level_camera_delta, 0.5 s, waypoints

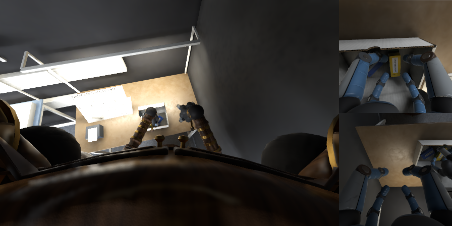R 119 861 342, -6 93 37, -81 -26 52, 61, tips 0 -40 179, 40 0 179, 0 40 179, -40 0 179. L -175 1081 343, -16 98 10, -57 -1 -82, 64, tips 0 42 179, 42 -1 179, 0 -42 178, -42 0 179. Base. Head 2 69. Camera 1131, 0 93 36, 100 0 0

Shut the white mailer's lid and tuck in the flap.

R397483535483500497507t500496500i503500500m500504500r496500500 L495438439513500495501t500500500i501501500m500499501r500500500 B500500500 E499500
